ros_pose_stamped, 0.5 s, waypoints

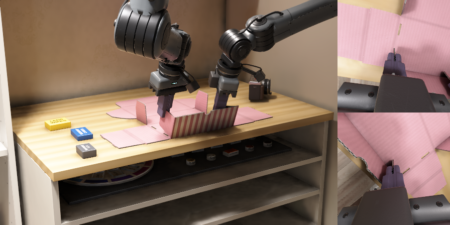R 348 -46 62, 35 0 -94, 86 -39 32, 2. L 384 115 72, 34 0 -94, 3 -100 1, 2. Base. Camera -918 840 527, 83 -47 -29, -50 -87 -1
right_pose: {position: {x: 0.3485, y: -0.0463, z: 0.0619}, orientation: {x: 0.822, y: 0.541, z: 0.148, w: 0.098}}
right_gripper: {position: 0.0020}
left_pose: {position: {x: 0.3837, y: 0.1150, z: 0.0724}, orientation: {x: 0.985, y: 0.017, z: 0.173, w: 0.004}}
left_gripper: {position: 0.0020}
base: {forward: 0.0000, left: 0.0000, turn_left: 0.000}

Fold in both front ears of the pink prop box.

right_pose: {position: {x: 0.3696, y: -0.0654, z: 0.0685}, orientation: {x: 0.936, y: 0.304, z: 0.169, w: 0.057}}
right_gripper: {position: 0.0000}
left_pose: {position: {x: 0.3829, y: 0.1159, z: 0.0733}, orientation: {x: 0.985, y: 0.019, z: 0.173, w: 0.005}}
left_gripper: {position: 0.0001}
base: {forward: 0.0002, left: -0.0004, turn_left: 0.000}
